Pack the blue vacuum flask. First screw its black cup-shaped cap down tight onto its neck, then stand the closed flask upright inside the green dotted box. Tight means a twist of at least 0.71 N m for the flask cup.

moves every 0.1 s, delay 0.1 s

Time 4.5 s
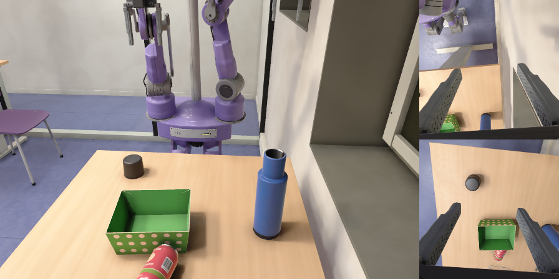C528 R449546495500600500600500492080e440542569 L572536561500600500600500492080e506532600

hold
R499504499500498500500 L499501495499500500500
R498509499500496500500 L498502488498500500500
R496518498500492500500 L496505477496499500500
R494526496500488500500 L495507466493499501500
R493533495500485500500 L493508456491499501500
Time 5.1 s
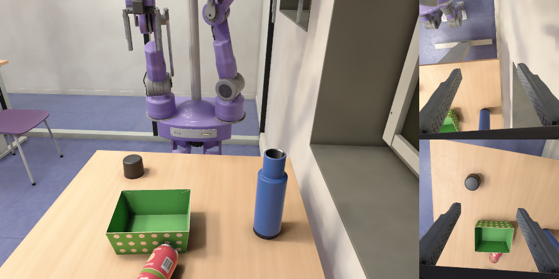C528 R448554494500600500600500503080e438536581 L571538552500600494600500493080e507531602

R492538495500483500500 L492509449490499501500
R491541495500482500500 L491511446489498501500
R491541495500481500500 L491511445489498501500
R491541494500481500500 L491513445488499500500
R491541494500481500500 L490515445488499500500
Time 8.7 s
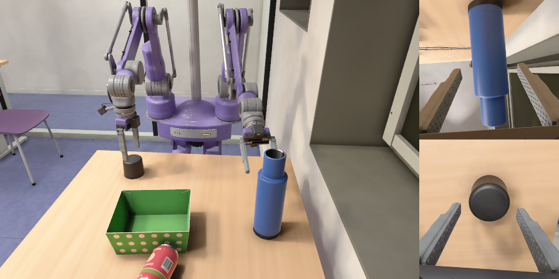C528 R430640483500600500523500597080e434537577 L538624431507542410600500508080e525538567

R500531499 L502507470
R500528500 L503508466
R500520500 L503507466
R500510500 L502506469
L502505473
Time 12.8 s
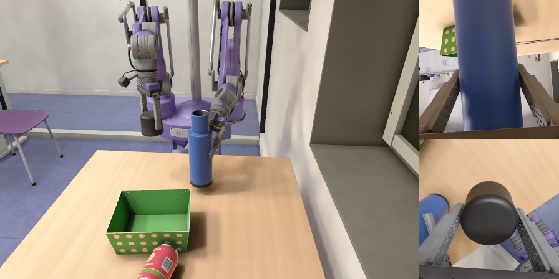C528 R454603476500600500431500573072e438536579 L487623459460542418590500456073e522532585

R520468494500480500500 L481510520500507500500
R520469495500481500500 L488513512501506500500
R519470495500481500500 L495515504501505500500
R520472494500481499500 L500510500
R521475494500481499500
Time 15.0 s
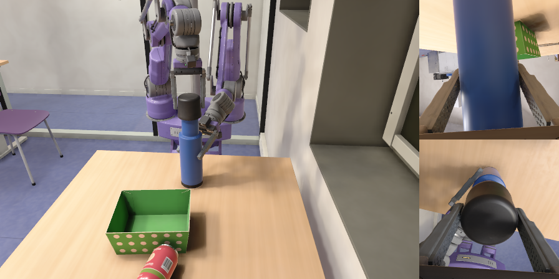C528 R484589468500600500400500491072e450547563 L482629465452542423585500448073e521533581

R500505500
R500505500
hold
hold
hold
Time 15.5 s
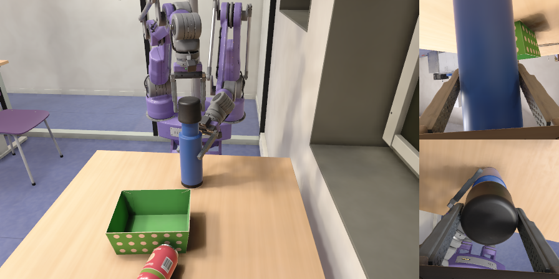C528 R484591468500600500400500491072e450547563 L482629465452542423585500448073e521533581

R500506500
R500513500
R500519500
R500521500
R500519500
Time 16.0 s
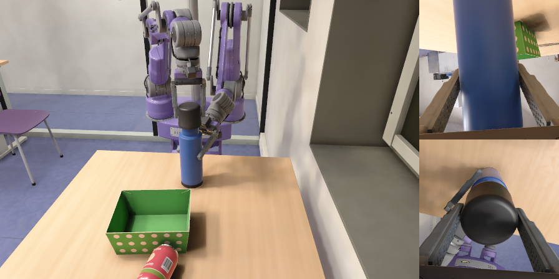C528 R484599469500600500400500491072e449545565 L482629465452542423585500448073e521533581

R500514500500502500500
R501508499500514500500
R500502499500528500500
R501502499500541500500 L500500500500498500500
R500502499500549500500 L500500500500497500500
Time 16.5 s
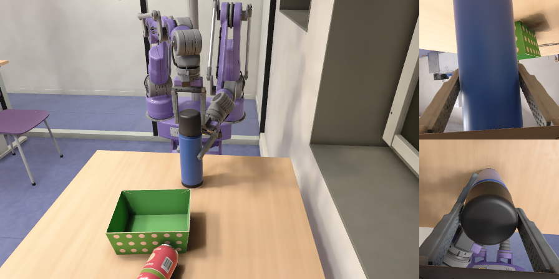C528 R484602469500600500404500527072e449545566 L482629465453542423585500448073e521533581

R500502499500552499500 L501501499500496500500
R500502499500553499500 L501501499500495500500
R501502499500554499500 L502501499500492500500
R501502499500554499500 L503501499500491500500
R501502499499553499500 L503501499501490500500
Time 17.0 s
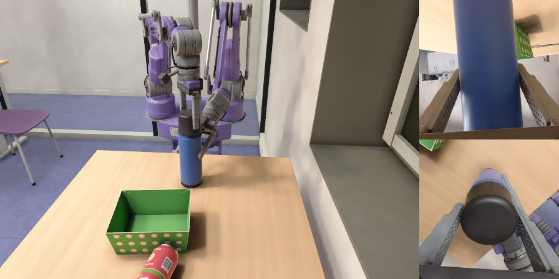C528 R484602469499600500467500594072e449545566 L482629465461542418590500457073e521533582

R501502499500553499500 L504501499501489500500
R501502499500553499500 L503501499501489500500
R500502498499554500500 L502501499500489500500
R500502499499554500500 L502501499500488500500
R500502499499553500500 L502501499500488500500
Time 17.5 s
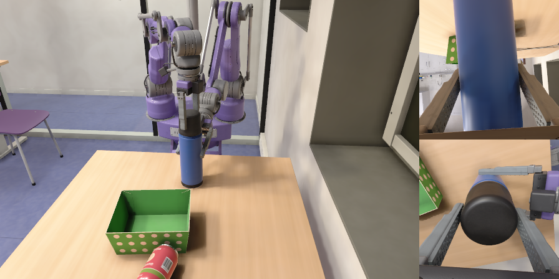C528 R484603469500600500560500580072e449545566 L483629465478542412597500476073e520533583

R500502499499553500500 L502501498500488500500
R499502498499553500500 L501501498500489500500
R499502498499553500500 L501501498500490500500
R500502499499553501500 L501501498500490500500
R500502499500553501500 L502501499500492500500
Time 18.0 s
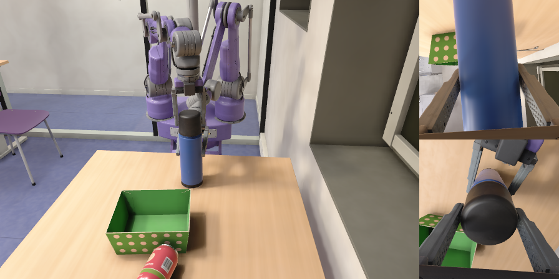C528 R484603469500600500600500496072e448545566 L483629465495542409600500495073e518533582

R500502499500553501500 L501501499500494500500
R499502499500554501500 L500501499500495500500
R500502500500554501500 L500500500500496500500
R500502500500553501500
R500502500500553501500
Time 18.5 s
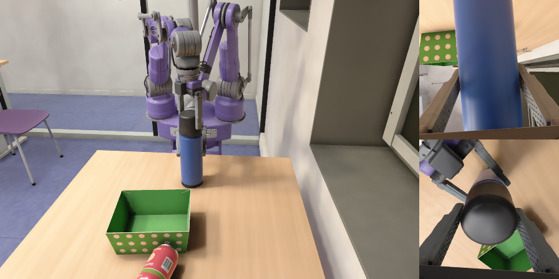C528 R484603468500600500553500415072e448545566 L484629464502542409600500502073e517534581

R500502500501553501500
R500502500501553500500
R500502500501553500500
R500502500501552500500
R500502500501546500500
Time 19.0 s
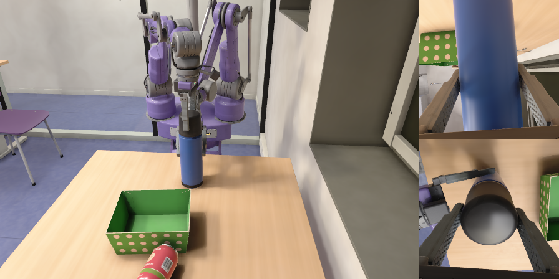C528 R484603468500600500460500408072e448544566 L484629464502542409600500502073e517534581

R500502500501539500500
R501502500501531500500
R501502499501524500500
R500502499501515500500
hold
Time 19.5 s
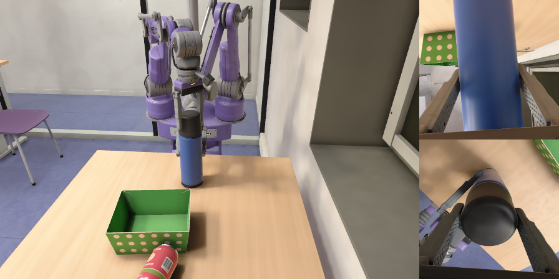C528 R484603468499600500424500435071e449545565 L484629464499542409600500499073e517533581

hold
R500501500500503499500
R500502500500502499510
hold
hold
hold
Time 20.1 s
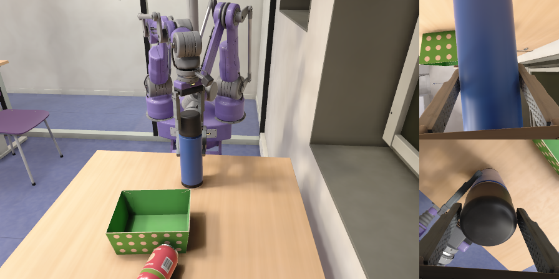C528 R484604468500600500423500436080e448545566 L484629464502542409600500502073e517534581

R500498500
R500492500500501500500
R500485500500502500500
R500474500500503500500
R498465501500504500500
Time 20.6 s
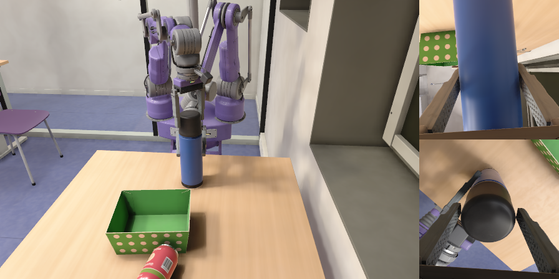C528 R484599468500600500421500438080e449546565 L484629464502542409600500502073e517534581

R488462505500506500500
R476464510500508500500 L500499500
R463473515500509500500 L500492499
R455483518500508500500 L499483497
R452492519500507500500 L495475488
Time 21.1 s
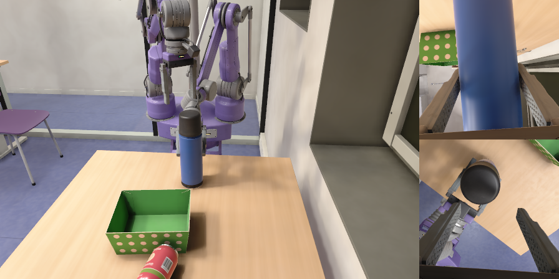C528 R472582473500600500414501449080e444541570 L484627464502542409600500502073e518533583

R451496520500507500500 L491469477
R451499519500507501500 L487465466500501500500
R452499519500506501500 L485463461
R456499517500506500500 L484465458
R462499515500505500500 L483468456499501500500
